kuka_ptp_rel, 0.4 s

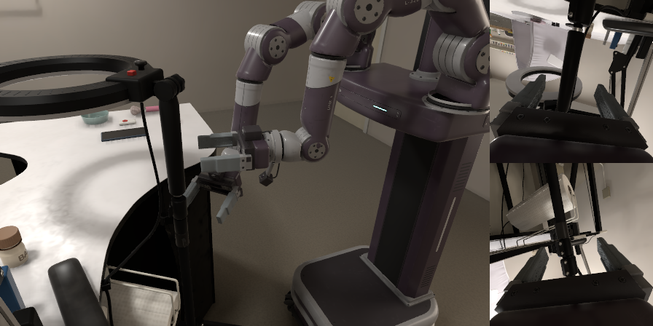R joints -12 78 17 76 -33 -62 5, 593 32 762, 69 64 -35, -68 73 0, 94. L joints -12 38 53 84 0 -84 0, 590 79 935, 98 -20 -2, 20 98 0, 94. Torso joints 696. Camera 745 690 1241, -33 -82 -47, -93 36 1

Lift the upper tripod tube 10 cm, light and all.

R: PTP_REL {A1 0.36, A2 0.69, A3 -0.35, A4 -0.91, A5 -1.53, A6 0.30, A7 0.43}
L: PTP_REL {A1 0.16, A2 0.76, A3 -0.01, A4 -0.80, A5 -0.46, A6 -0.57, A7 0.18}
